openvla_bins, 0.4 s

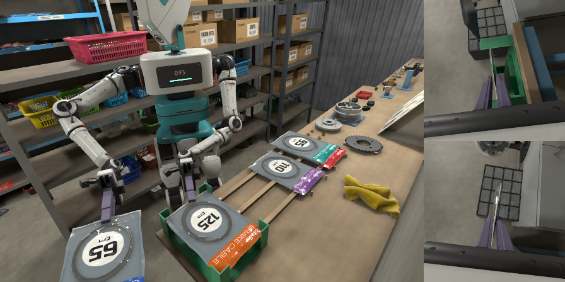R -288 222 625, 31 45 -84, 7 87 49, 10. L -66 200 757, 18 48 -86, 6 86 50, 10. Base. Camera 610, -7 -86 -50

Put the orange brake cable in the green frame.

128 128 128 128 128 128 1 130 149 141 128 128 128 51 128 128 128
